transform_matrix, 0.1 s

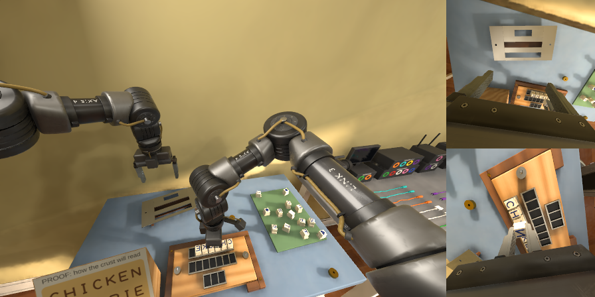R 410 -44 98, 3 -5 -100, -99 16 -3, 21. L 597 139 263, 0 0 -100, 0 -100 0, 110. Base. Camera 138 -16 660, 83 -16 -54, -19 -98 0
right matrix: -0.162 -0.986 0.025 0.410 -0.986 0.161 -0.047 -0.044 0.043 -0.033 -0.999 0.098; gripper: 0.021
left matrix: 1.000 0.000 -0.001 0.597 0.000 -1.000 0.000 0.139 -0.001 0.000 -1.000 0.263; gripper: 0.110
base: 0.000 0.000 0.000

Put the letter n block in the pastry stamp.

right matrix: -0.058 -0.998 0.035 0.413 -0.997 0.056 -0.045 0.017 0.043 -0.037 -0.998 0.098; gripper: 0.000
